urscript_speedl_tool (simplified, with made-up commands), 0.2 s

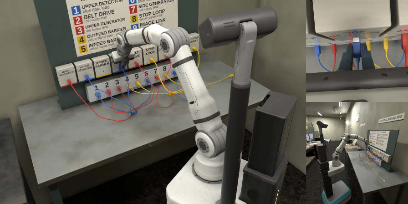R -209 737 1500, -22 88 42, 89 0 45, 15. Base. Camera 936, -3 54 84, 100 6 0

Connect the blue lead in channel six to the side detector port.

speedl(in_tool([0.020, 0.002, 0.014, 0.00, 0.00, 0.00]), a=5)
rq_move(255)
set_base([0.000, 0.000, 0.00])
